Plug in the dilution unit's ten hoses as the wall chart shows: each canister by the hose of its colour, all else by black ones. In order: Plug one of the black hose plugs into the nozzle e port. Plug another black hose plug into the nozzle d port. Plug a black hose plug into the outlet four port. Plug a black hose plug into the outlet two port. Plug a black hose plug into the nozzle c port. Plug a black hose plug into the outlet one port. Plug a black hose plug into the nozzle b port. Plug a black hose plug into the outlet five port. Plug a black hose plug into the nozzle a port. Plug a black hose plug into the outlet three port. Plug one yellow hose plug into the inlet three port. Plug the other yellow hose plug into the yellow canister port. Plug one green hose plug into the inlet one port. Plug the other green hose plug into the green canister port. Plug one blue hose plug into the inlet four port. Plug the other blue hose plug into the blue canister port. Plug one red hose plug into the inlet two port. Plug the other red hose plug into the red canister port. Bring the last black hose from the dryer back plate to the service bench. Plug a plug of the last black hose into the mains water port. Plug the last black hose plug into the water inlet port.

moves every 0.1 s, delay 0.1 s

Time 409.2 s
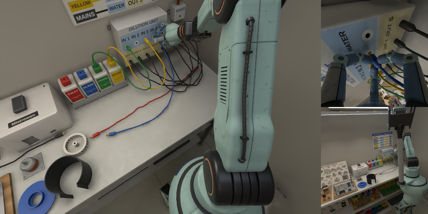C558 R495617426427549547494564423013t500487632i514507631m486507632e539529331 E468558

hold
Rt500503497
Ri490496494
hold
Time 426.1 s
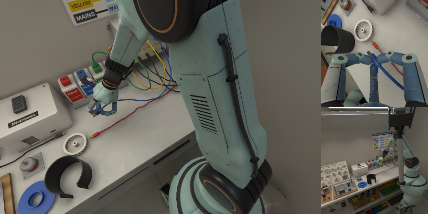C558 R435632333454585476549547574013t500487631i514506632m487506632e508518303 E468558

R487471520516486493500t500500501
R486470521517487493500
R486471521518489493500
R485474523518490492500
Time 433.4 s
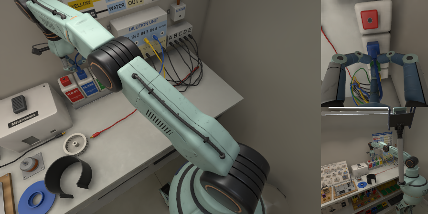C558 R407618380500600507505493600015t500485632i514508633m486508633e474564321 E468558

Ri496497500m504498500
Rt500504500i496497500m504497500
Rt500504500i496497500m504497500
Rt500504501i495497500m505497500
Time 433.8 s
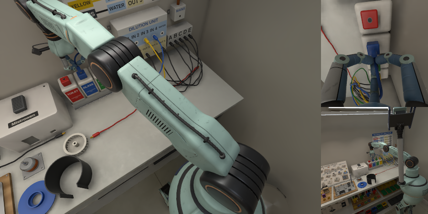C558 R407618380500600507505493600006t500490632i509505633m490506633e474564321 E468558

Rt500505500i494498499m505497499
Rt500505500i496498499m501500499
Rt500502499i497499498m503499498
Rt500505496i492496494m508496494
Rt500507494i488493491m512493491
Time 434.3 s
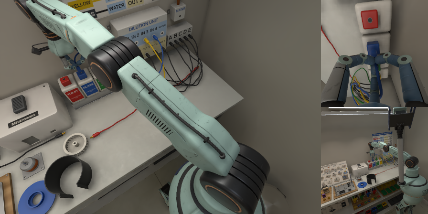C558 R407618380500600507505493600003t500493634i508505635m490506634e474563321 E468558

R500502500t500509493i486492489m514492489
R500504500
R500506500m514492490
R500508500
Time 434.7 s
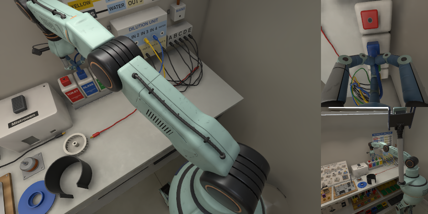C558 R407619380500600507505493600001t500493633i507505633m491505633e474563321 E468558

R500510500
R499512500
R499514500
R499516500499500499500
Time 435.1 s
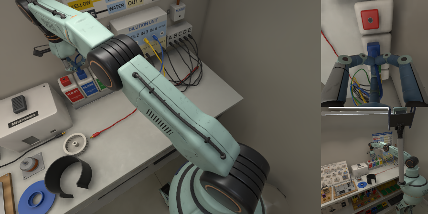C558 R407620380500600508505492600001t500494632i507505633m491505632e474562321 E468558

R499517500
R500516500
R500517500
R500517501
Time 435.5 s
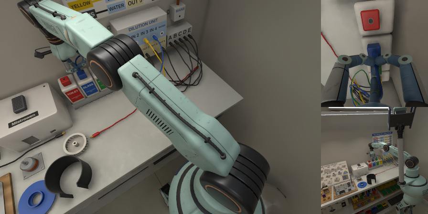C558 R407622379499600508505492600001t500494631i507505631m491506631e474562321 E468558

Rm513492493
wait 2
R500507500t500506497i489493494m511493494
R500499500t500497500i498498498m503498498
R500497500t500488502i507504501m493503501
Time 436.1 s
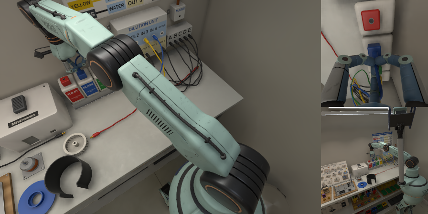C558 R407621379500600507505493600001t500494631i508505632m491505631e475562321 E468558

R500498500t500486502i511506501m490506501
R500496500t500486502i512507502m489506502
R500495500t500494500i508504501m492505501
R500495498t500498500i503502500m495503500
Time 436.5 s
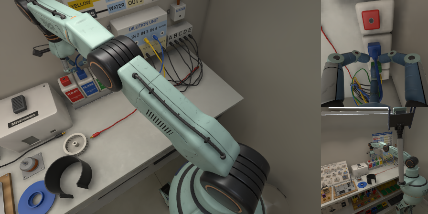C558 R407619379500600507505493600026t500479633i518510633m482510633e475563321 E468558

R500494495m497502500
R500488486i499500500
R501481476m500501500
R508477464498503501500m502499500
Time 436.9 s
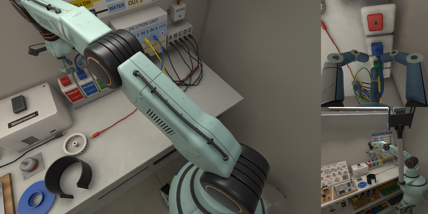C558 R407615374500600507505493600030t500478633i519511633m478512633e476558318 E468558

R515476456495507503500m503499500
R522476452492510504500
R528479452490511505500
R531481451490512505500m501499500
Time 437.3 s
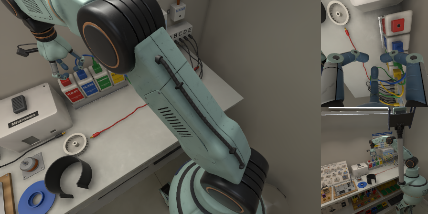C558 R414605355496600499516501599028t500478633i519511633m481511633e486535308 E468558

R532482450490513505500
R532482450489512505500
R532485451489512505500
R531499454489512504500
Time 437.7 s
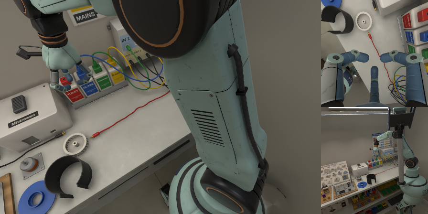C558 R428597332486598487533518593027t500478633i519511633m482511633e504516295 E468558

R528516459489512504500
R519537474489513505500
R509554491489513505500
R503561501490512505500
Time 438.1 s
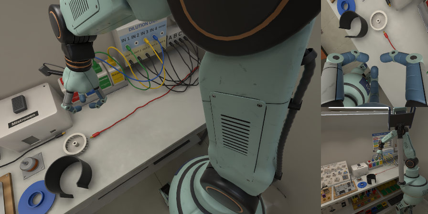C558 R438608318474594475548534581027t500478633i519511633m482511633e516508288 E468558

R500562504491512505500
R498561506491512505500
R495560508491512505500
R492558511491512505500
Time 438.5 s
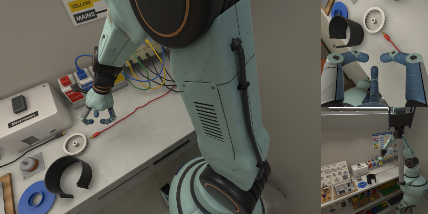C558 R438635319463587468559549564027t500478633i519511633m482511633e507516299 E468558

R490552512492511505500
R490545511494510505500
R492535509496507504500
R493526506497504503500
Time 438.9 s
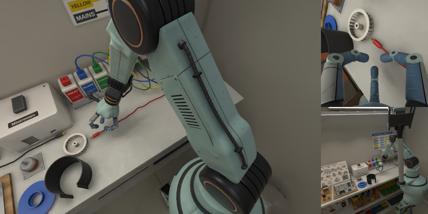C558 R434657323452580464564560548027t500478633i519511633m482511633e497530314 E468558

R494519505
R497511503
hold
hold
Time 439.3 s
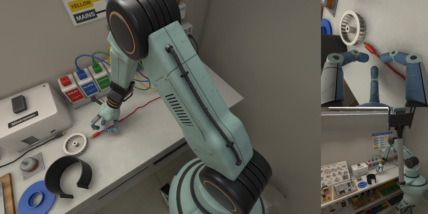C558 R432663325450579464564562546027t500478633i519511633m482511633e493538319 E468558

hold
R493502495500499500500
R486504489500498500500
R484505488500498500500
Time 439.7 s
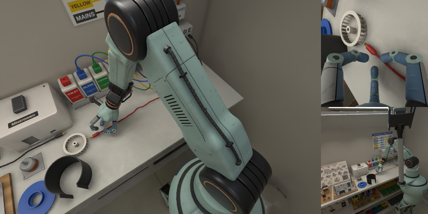C558 R429664324450579463563562547027t500478633i519511633m482511633e492538319 E468558

R486505490500498500500
R490507492500498500500
R494509495
R497508498
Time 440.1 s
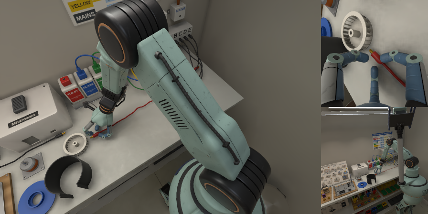C558 R424667319452579462562562548027t500478633i519511633m482511633e487541317 E468558

R499507499
R500507500
R500507500
hold
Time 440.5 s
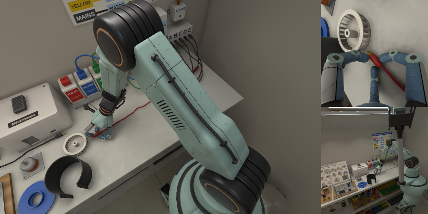C558 R424670319451579462562562548026t500478633i518510632m481510632e485543318 E468558

hold
Rm500503501
Ri501503501
Rt500505500i496500501m504500501
hold
Rt500505500m504499501
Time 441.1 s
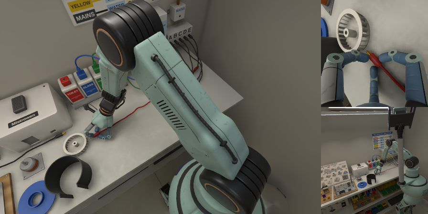C558 R424670319452579463562561549025t500479633i518509632m482509632e485543318 E468558

Rt500504500i495499500m505499500
Rt500499500i497501500m505499500
Rt500501499i497500499m502500499
Rt500503498i495499497m504499497
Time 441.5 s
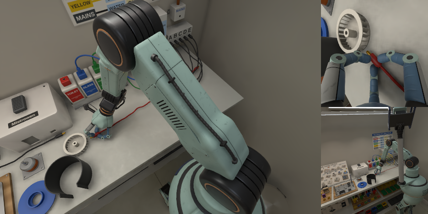C558 R424670319451579462562561549017t500482633i515506633m486506633e485544318 E468558

hold
hold
Ri495499498
R500502499m504499498
R500500499
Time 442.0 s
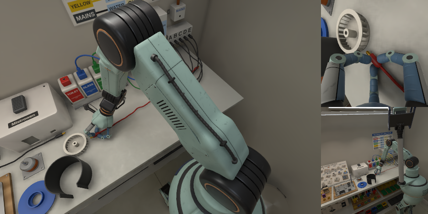C558 R424670319451579462562562549015t500484631i514506632m487506632e485544318 E468558

R500497499
R499493500t500502500i494498497m506498497
R499490500t500502500i493497496m507498496
R500488500i492497495
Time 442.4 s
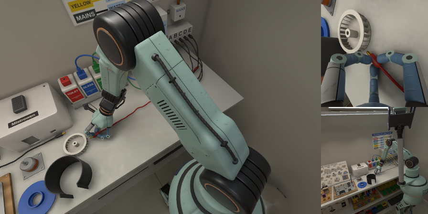C558 R424669319451579462562562548014t500486631i514506632m486506632e486542317 E468558

R501486500t500502499i491497494m508497495
R500483500t500503499m509497494
R500483500i490496493
R500489500t500503499i489496493m510496493
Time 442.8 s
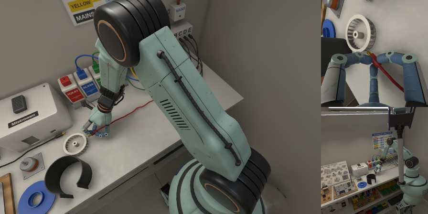C558 R424661319451579462562562548013t500487631i514506632m487506632e489537315 E468558

hold
Rm511496493
hold
hold
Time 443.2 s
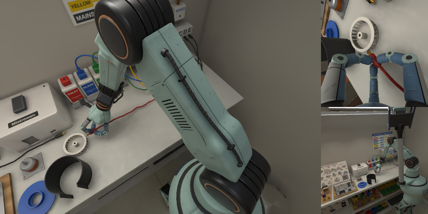C558 R424660319451579462562562548013t500487631i514506632m486506632e490536314 E468558

Ri489496492
hold
R500497500
R500484499499500503500
R501469499497501506500m511497492
R502456500495502508500t500502500i488496492
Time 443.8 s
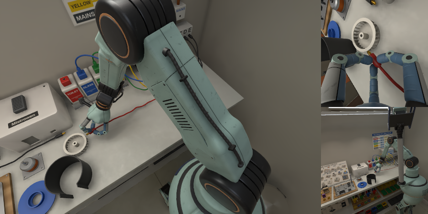C558 R424656319450578462561563548013t500487631i514506632m487506632e491534313 E468558

R502449500495502509500
R502445499494501510500
R502441498493502511500t500501500
R502441499494502511500
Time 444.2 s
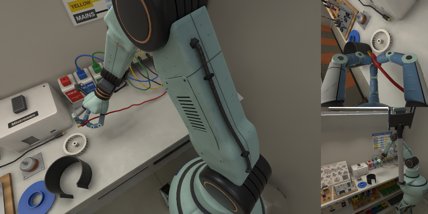C558 R424634319439567458553574541013t500487631i514506632m487506632e501524308 E468558

R503441500494502511500m512497492
R505443501493502511500
R506442501493501511500
R507442501493501511500
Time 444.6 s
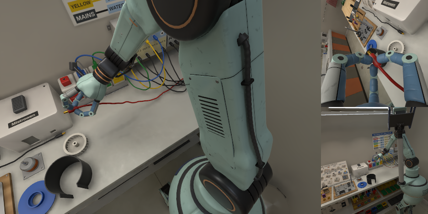C558 R426608318428552455541585532013t500487631i514506632m487506632e513514301 E468558

R508442501494502511500i488497491
R508443502494502511500m512498492
R509442503493502511500
R509443503493502511500i488497492
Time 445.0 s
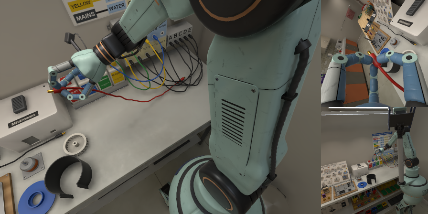C558 R429578319418533453526594522013t500487631i514506632m487506632e524507290 E468558

R509442503494502511500
R509442503494502511500
R509443503493502511500
R508443503494501511500
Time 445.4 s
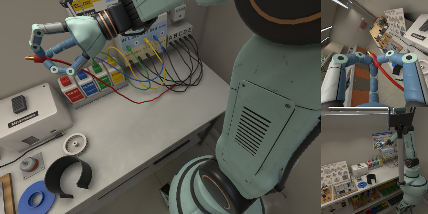C558 R433555320413518454513598514013t500487631i514506632m487506632e530505284 E468558

R507442503494502512500
R507443503493502512500t500500501
R507442503493502511500m513498492
R505443503494502511500i487497491
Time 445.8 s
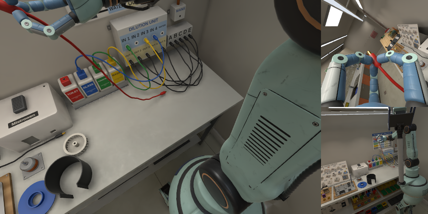C558 R437529321411498455496600504013t500487631i514506632m487506632e534503278 E468558

R505444503494502511500
R504445503494502511500
R503450503494502510500
R503458502495502509500
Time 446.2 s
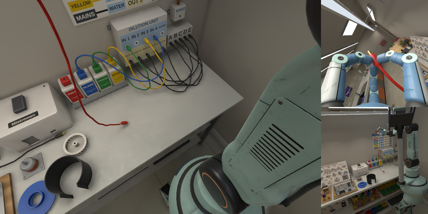C558 R439503322411481458481598496013t500487631i514506632m487506632e537502273 E468558

R504471503496502507500
R509495506
R515520510
R520536514
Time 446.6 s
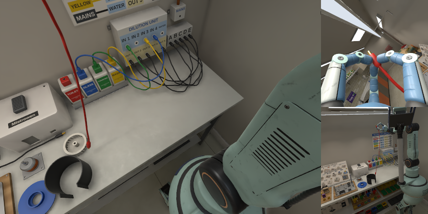C558 R442491324412471462472596491013t500487631i514506632m487506632e538502272 E468558

R524543516
R526545517
R527547517
R527548517
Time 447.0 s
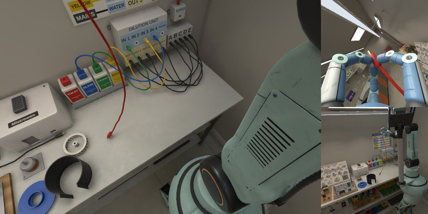C558 R452509330412470462471595491013t500487632i514506632m487506632e536503276 E468558

R526547517500500499500
R523540514499503496500i487498491
R521535511497508492500m513498491
R518530508496512488500
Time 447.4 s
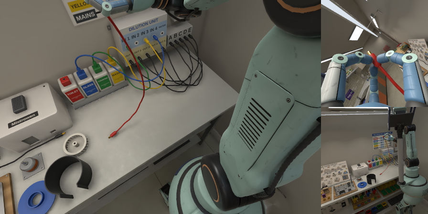C558 R463528337411471465473596491013t500487632i514506632m487506632e535504284 E468558

R515526507496514485500
R515525508496515484500
R515524510495516484500
R515525513496517483500
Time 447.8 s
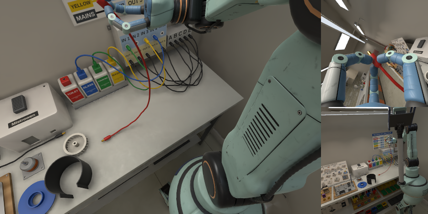C558 R470541342402488486490599488013t500487632i514506632m487506632e537503277 E468558

R515526515497516483500
R514526519497515483500
R514526524497516483500
R513525528497515483500
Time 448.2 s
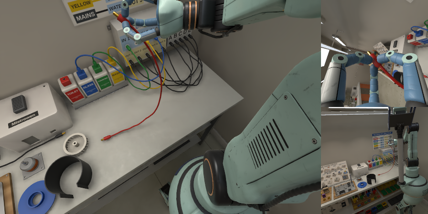C558 R477553350401513510511598482013t500487632i514506632m487506632e538502268 E468558

R511524529498514483500
R507515519499509489500
hold
hold
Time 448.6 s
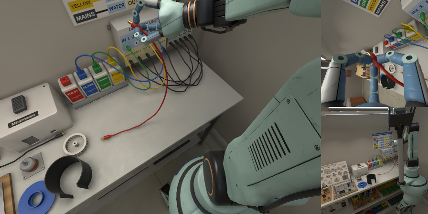C558 R482564361410534527527593475013t500486632i514507632m487507632e538502267 E468558

hold
hold
Ri487498491
hold
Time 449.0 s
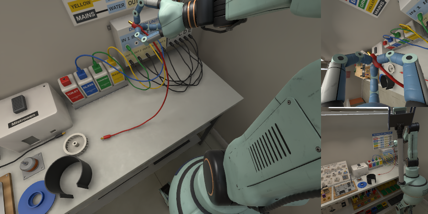C558 R482564361410534528528593475013t500486632i514506632m487507632e538502266 E468558

R503506508500504496500
R508518524499510489500
R513527532499514484500
R518529531499515483500
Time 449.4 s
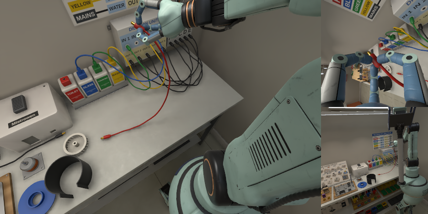C558 R484567366415541534533590473013t500486632i514507632m487507632e538502268 E468558

R523526514500516484500
R528518487502517484500
R525521477503516483500
R514534486501512483500
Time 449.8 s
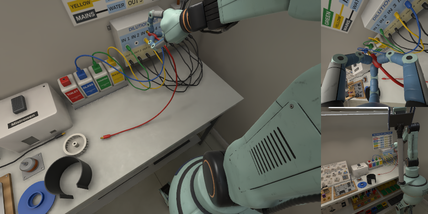C558 R495579372437559551546581463013t500486632i514507632m487507632e538502262 E468558

R501544506499509483500
R491545524499507483500
R483540533502505483500
R477532538507504485500
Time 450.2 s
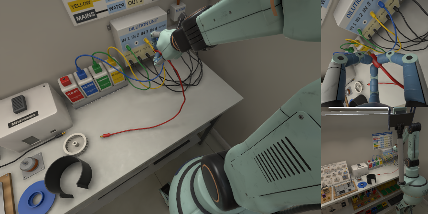C558 R497596373462571559559568456013t500486632i514507632m487507632e539502267 E468558

R474524541511504487500
R472518544514504488500
R472515542514504491500
R475517536513504492500
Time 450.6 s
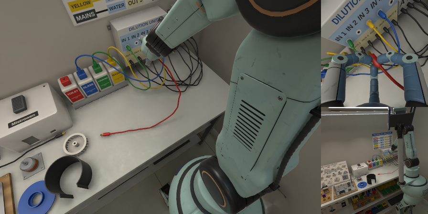C558 R485608394482566573570560463013t500486632i514507632m487507632e525509295 E468558

R481516527511503494500
R485515521509502496500
R489513516507501497500
R492511512
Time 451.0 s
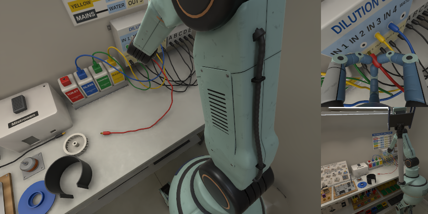C558 R477615406491556582574559468013t500486632i514507632m487507632e515516306 E468558

R495507507t500506496i489495494m511495494
hold
R500501501
Ri488495493m511494493
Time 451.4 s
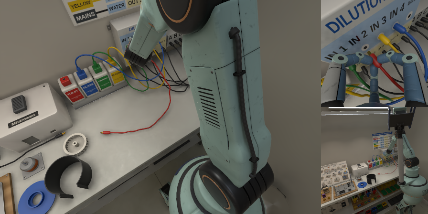C558 R476617408491554584574559469012t500489630i514507633m487506633e513518309 E468558

Rm512495492
Ri488495492m512495492
hold
hold
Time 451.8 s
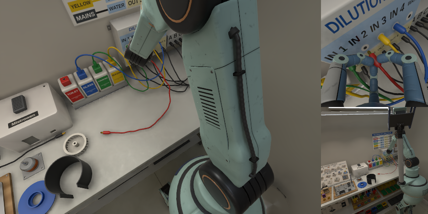C558 R476617409491554584574560469010t500490629i514506633m487505633e513518309 E468558

hold
hold
hold
hold
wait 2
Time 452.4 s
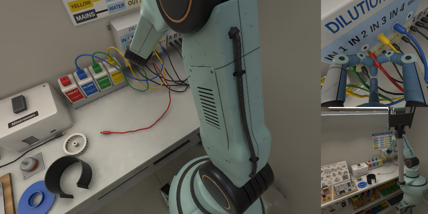C558 R476617409491554584574560469010t500490629i513506633m487505633e513518309 E468558

hold
hold
hold
hold
hold
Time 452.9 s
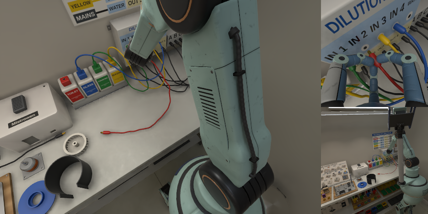C558 R476617409491554583574560469010t500490629i513506633m487505633e513518309 E468558

hold
R498500502
R497499504499499500500
R497499504
R497499504499500499500
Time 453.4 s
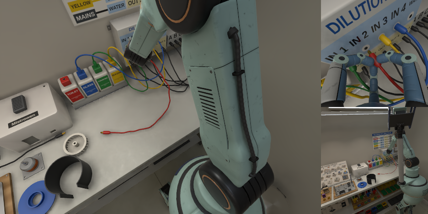C558 R475617409490555583574559469010t500490629i513506633m487505633e513518309 E468558

R496500505499500499500
R496500506
R498500505502498502500
R498500504504497503500
